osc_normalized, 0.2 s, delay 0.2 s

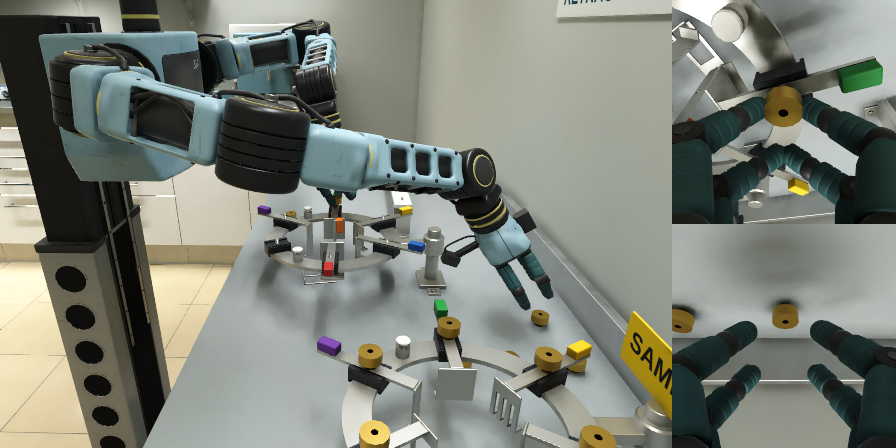R 691 -211 71, 55 2 -84, -3 100 1, 35, tips 19 -26 131, 19 26 131, -19 26 131, -19 -26 131. L 397 35 135, 23 -9 -97, 34 94 -1, 18, tips 18 17 130, 19 -18 130, -19 -5 126, -19 5 126. Base. Camera 408 -861 452, -3 92 -39, 100 3 0

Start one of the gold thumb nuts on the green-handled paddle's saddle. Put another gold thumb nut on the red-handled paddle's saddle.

[0.002, 0.002, -0.002, 0.000, 0.000, 0.000, 0.36, 0.000, 0.000, 0.000, 0.000, 0.000, 0.000, 0.000, 0.000, 0.000, 0.000, 0.000, 0.000, 0.000, 0.000, 0.000, 0.000, 0.000, 0.000, 0.94, 0.000, 0.000, 0.000, 0.000, 0.000, 0.000, 0.000, 0.000, 0.000, 0.000, 0.000, 0.000, 0.000, 0.000, 0.000]
